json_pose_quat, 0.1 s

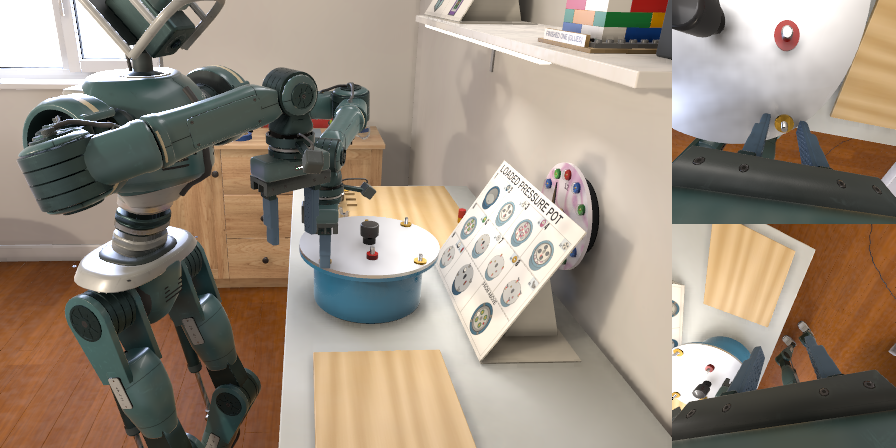R 444 -202 294, 0 0 -100, -51 -86 0, 58. L 409 14 145, 0 0 -100, 39 -92 0, 38. Base. Camera 787 -902 635, -33 86 -39, 93 37 1
{"right": {"position": [0.444, -0.202, 0.294], "rotation": [0.001, -0.965, 0.263, 0.002], "gripper": 0.058}, "left": {"position": [0.409, 0.014, 0.145], "rotation": [0.000, -0.980, -0.200, 0.001], "gripper": 0.038}, "base": [0.000, 0.000, 0.000]}

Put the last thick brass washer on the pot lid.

{"left": {"position": [0.409, 0.014, 0.148]}}
